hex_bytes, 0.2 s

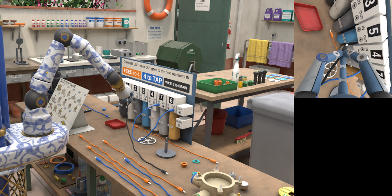R -78 521 1848, 37 68 64, 92 -37 -15, 2, tips 0 -9 146, 5 3 145, -10 6 147. Base. Camera 741, 1 26 97, 100 -4 0

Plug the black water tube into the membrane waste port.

7FC91285D6537CE957FFF800800800800800800800800800800800800
